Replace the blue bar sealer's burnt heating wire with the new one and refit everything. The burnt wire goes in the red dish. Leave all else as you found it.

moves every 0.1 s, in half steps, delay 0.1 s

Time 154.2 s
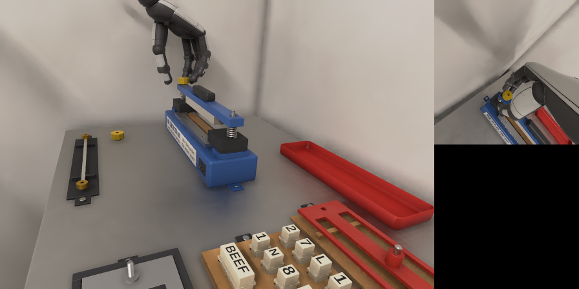C522 R469529442501600501572499570042t521538677i530597678m504605680r482596672l461599655e401477322

R552504523i500498500m501490498
R584504480i500502500m500498499r501497500
R574498441m500501500
R532494423t496504499
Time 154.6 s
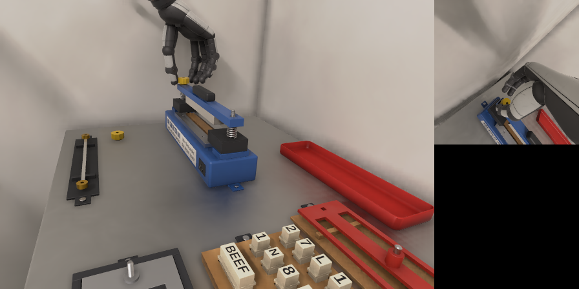C522 R477530445499600499571501571042t526531678i530594678m506594677r482596673l461599655e406482330

R489494433t495509499
R450496481t499503499
R435498528t500501500
R428502559t501499500
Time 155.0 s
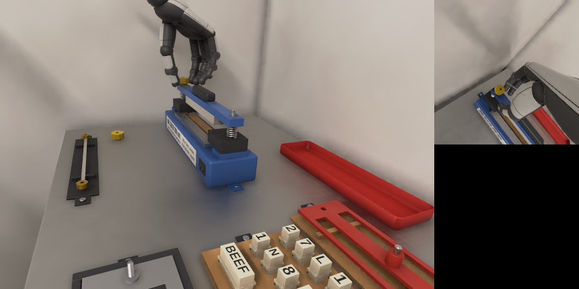C522 R475529435501600501571499570039t521539676i528603679m506595678r482595673l461599655e402477320

R433502568i501487498
R489502551i500490499m502491499
R552502525i500498500m501490498
R583500478i500501500m500497499
